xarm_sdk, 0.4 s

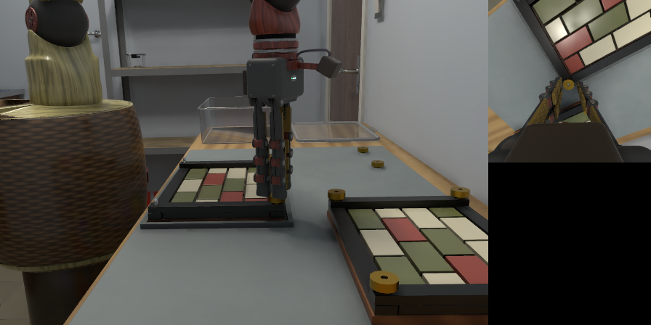R 363 -525 80, 0 0 -100, 71 71 0, 33. Camera 140 -1132 268, 26 93 -24, 96 -28 -3
arm.set_servo_cartesian([363.5, -525.2, 79.9, -180.0, 0.3, 135.1])
arm.set_gripper_position(215)

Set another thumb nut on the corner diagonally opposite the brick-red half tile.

arm.set_servo_cartesian([416.0, -486.8, 107.6, -179.9, 0.5, 149.9])
arm.set_gripper_position(273)
